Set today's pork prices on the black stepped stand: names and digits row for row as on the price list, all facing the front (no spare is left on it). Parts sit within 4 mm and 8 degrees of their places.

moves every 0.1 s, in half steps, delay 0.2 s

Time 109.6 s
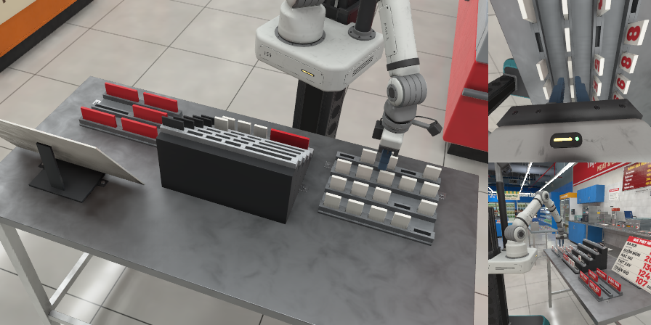C544 R593723476500600500466500406020e573599541

R502508499
hold
hold
hold
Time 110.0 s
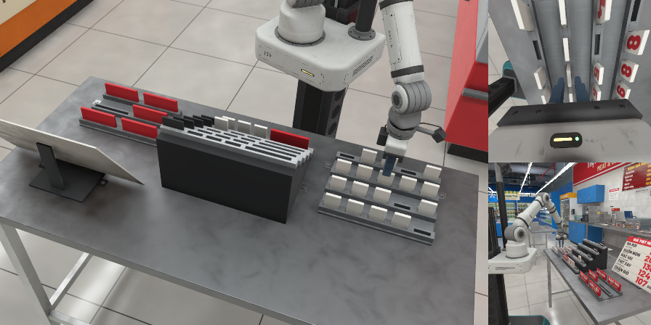C544 R595725474500600500466500406020e575602539

R500520500
R500540500500500500494
R500544500
R500530500
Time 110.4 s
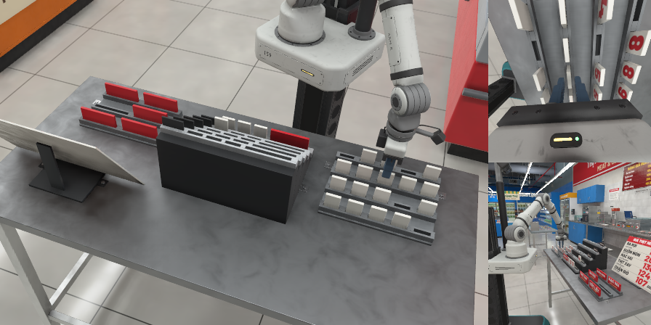C544 R595727474500600500466500406020e575602538

R501516502
hold
R500500500
R500498500500500500486
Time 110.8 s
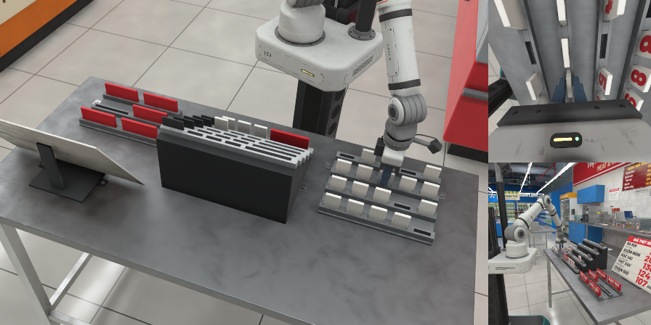C544 R595734474500600500466500406014e576606535

hold
hold
hold
hold
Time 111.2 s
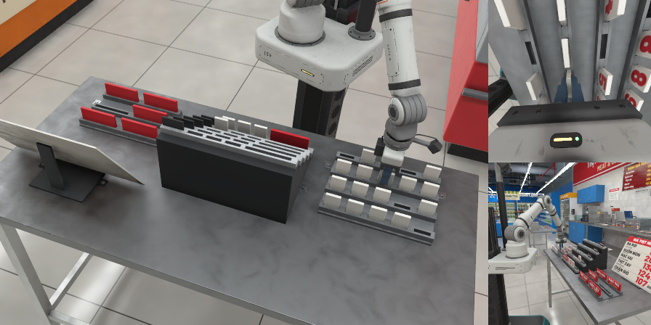C544 R595734474500600500466500406007e576606535

hold
R500484500
R498464501
R498436501
R494416502
R476412510
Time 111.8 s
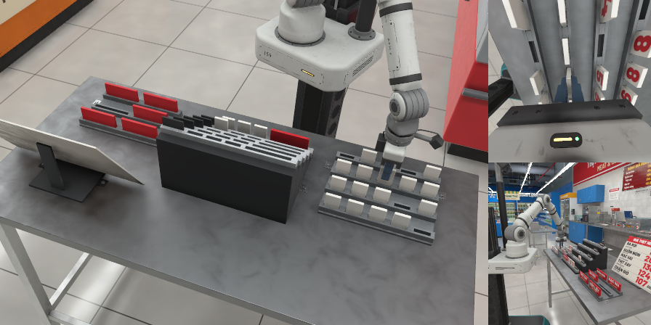C544 R595729474500600500466500406007e575604537

R449424519
R426442525
R413460530
R405476533
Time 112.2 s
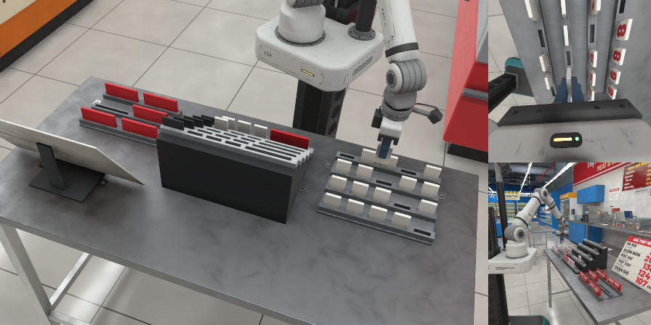C544 R588711477501600500466500406007e570593545

R402486535
R400492535
R399496534
R399498534
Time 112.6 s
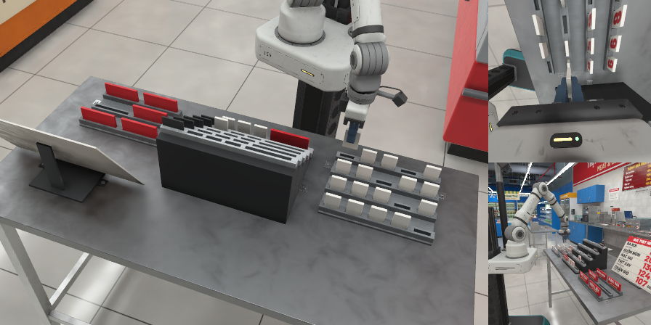C544 R567707484501600500466500406007e560585553

R402502535
R402504535
R402506535
R401508533
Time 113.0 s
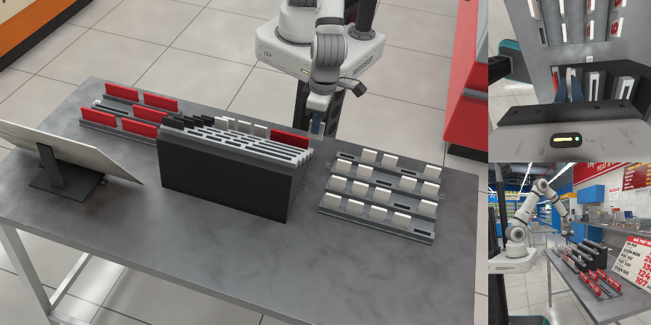C544 R549706491501600500466500406007e549581558

R399508534
R400512535
R404514534
R409516532
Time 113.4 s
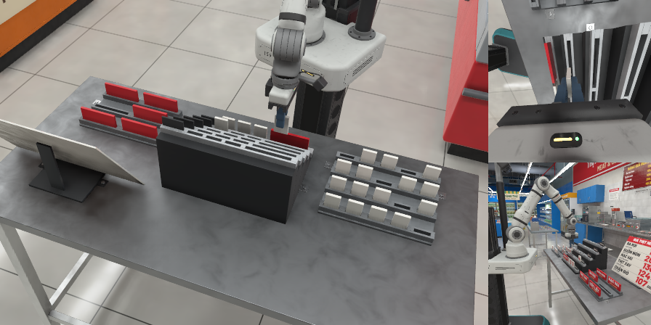C544 R524708499501600500466500406007e540580561

R415518529
R429518523
R447518518
R468518511
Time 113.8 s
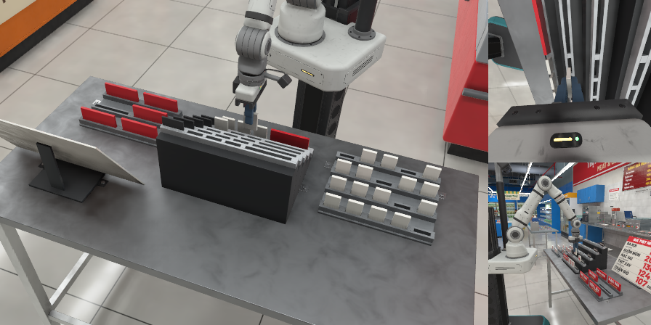C544 R505712506501600500466500406007e530581562

R483514505
R492510501
R498508501
hold
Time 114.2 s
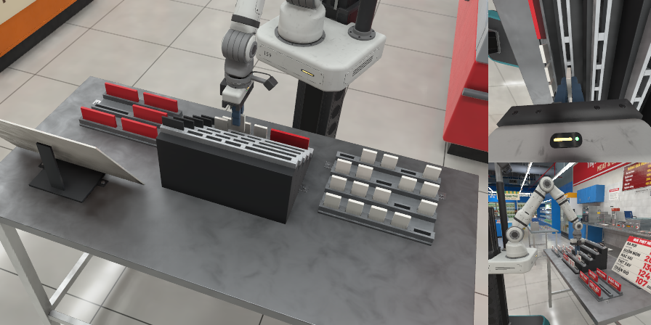C544 R499715508501600500466500406007e525583561

hold
hold
R502506499
R502514499
R502518499
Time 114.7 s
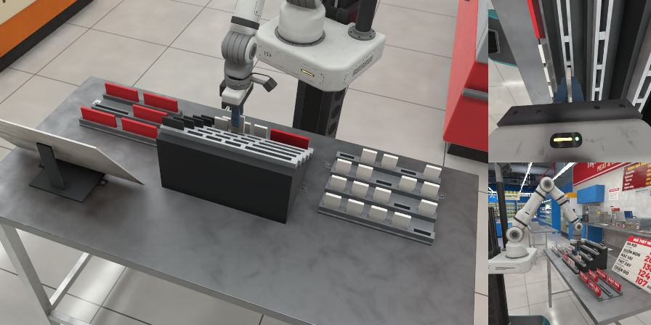C544 R499716508501600500466500406007e525583560

R500518500
R500520500
R500520500
R500512500
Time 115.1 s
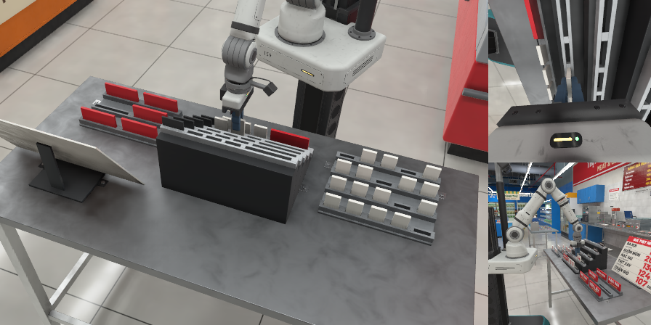C544 R499720508501600500466500406007e524585558

hold
hold
R500500500
R500500500500500500513
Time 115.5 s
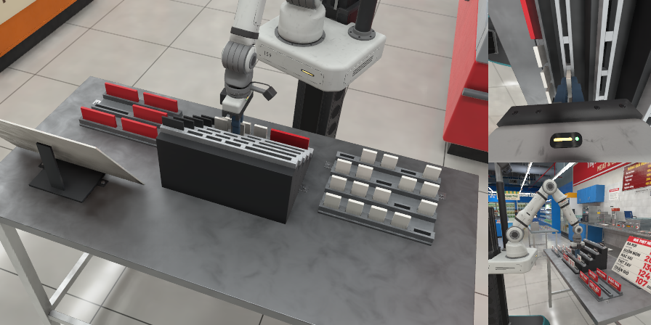C544 R499723508501600500466500406007e523587556

hold
hold
hold
hold
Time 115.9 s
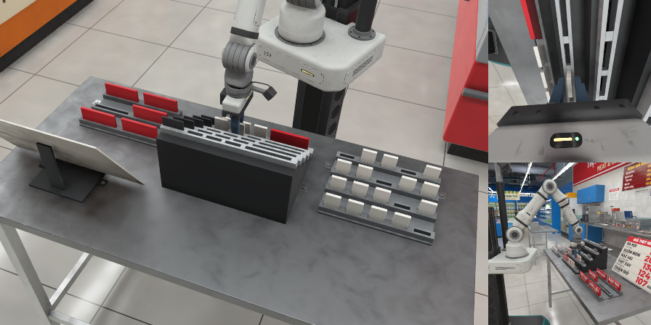C544 R499723508501600500466500406020e523587556

hold
R500484500
R504466500
R523446497
R545436494
R572446490
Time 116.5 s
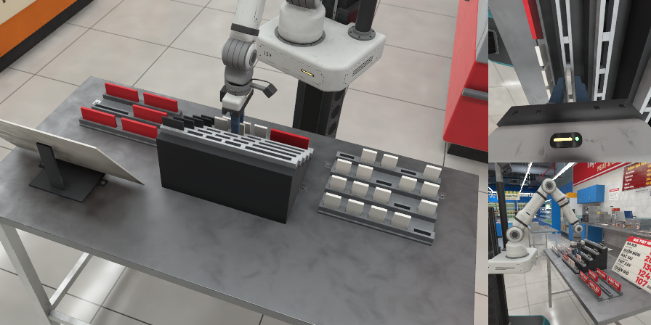C544 R499719508501600500466500406020e524585558

R592468487
R604488485
R606498484
R607504486
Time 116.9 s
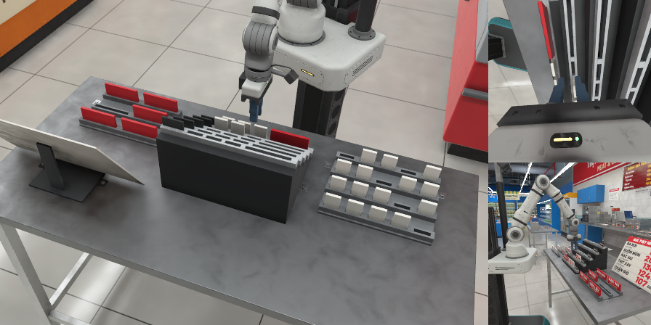C544 R514709506500600500466500406020e534579564

R607510486
R604516485
R604518485
R604520485
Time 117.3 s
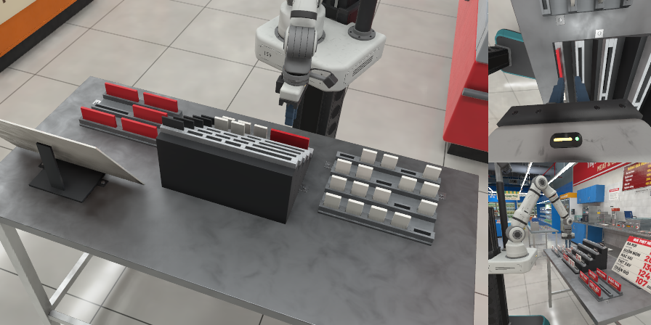C544 R536709503500600500466500406020e544578563

R604522485
R603524483
R602526483
R596528486
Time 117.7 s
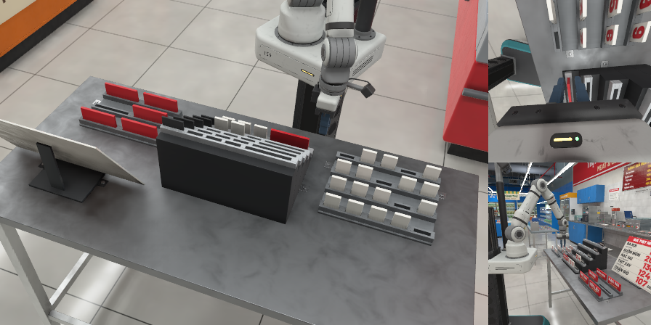C544 R559713499500600500466500406020e555581558

R588530487
R573530489
R555528492
R533522495
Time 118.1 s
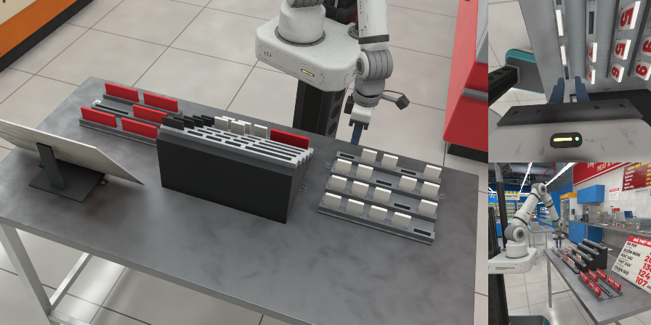C544 R579719496500600500466500406020e566587552

R516516498
R506512498
R502508499
hold
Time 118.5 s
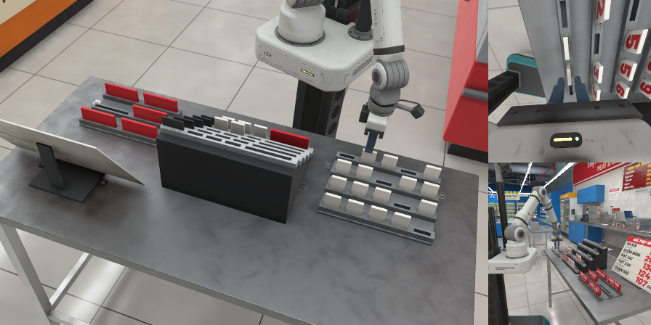C544 R588724495500600500466500406020e571591549

hold
hold
R498520501
R498540501500500500494
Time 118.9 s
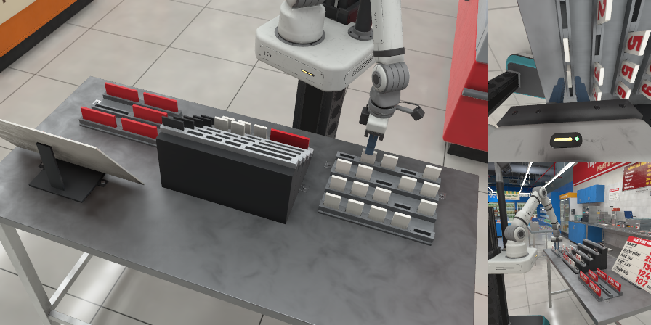C544 R588726494500600500466500406020e571591548

R500542500
R500530500
R500516500
R500506500
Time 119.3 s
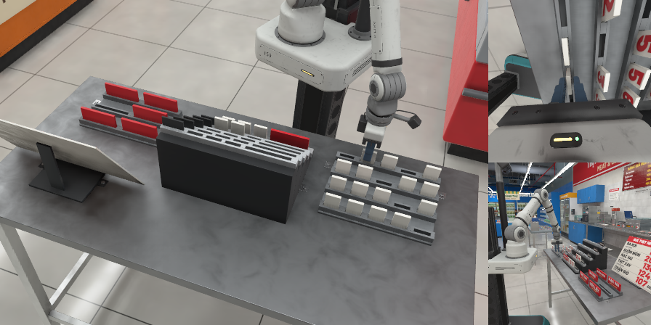C544 R588733494500600500466500406014e572595544

hold
R500498500500500500486
hold
hold
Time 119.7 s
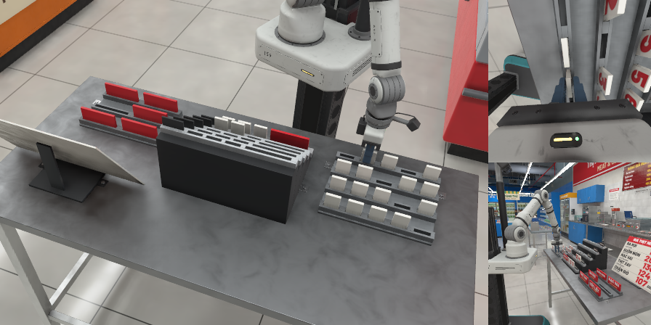C544 R588734495500600500466500406010e573596543

hold
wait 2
R500484500
R501466502
R501446502
